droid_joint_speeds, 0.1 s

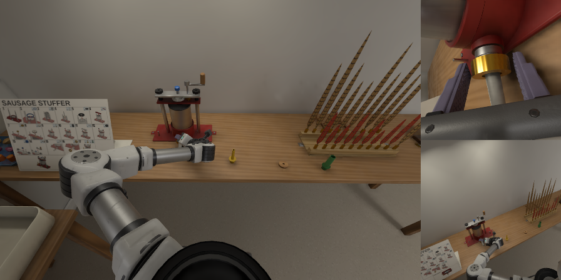R joints -56 91 116 112 163 84 -55, 828 144 38, 71 54 -45, 1 -65 -76, 52. Torso joints 601. Base. Camera 251 1 615, 71 1 -70, 1 -100 0

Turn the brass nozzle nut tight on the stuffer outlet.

[-0.24, -0.05, -0.22, 0.07, -0.18, -0.35, -0.06, 0.47, 0.000, 0.000, 0.000, 0.00]
